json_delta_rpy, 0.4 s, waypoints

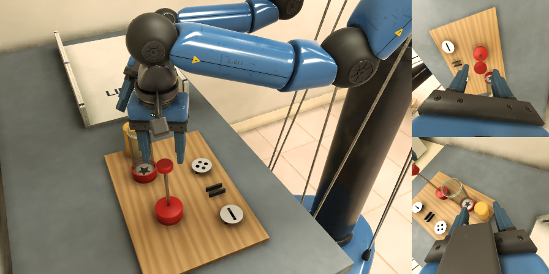R 534 -172 140, 61 45 -65, 59 -81 0, 58. L 551 54 191, 0 0 -100, 86 -52 0, 52. Base. Camera 715 517 642, -37 -67 -65, -88 48 1

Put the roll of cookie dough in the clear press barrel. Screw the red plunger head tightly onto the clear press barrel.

{"right": {"position": {"x": 14.0, "y": 10.2, "z": -31.0}, "rotation": {"roll": 0.0, "pitch": 0.1, "yaw": 0.5}}, "left": {"position": {"x": 0.5, "y": -0.1, "z": -51.0}}, "base": {"forward": -0.1, "left": 0.0, "turn_left": 0.0}}
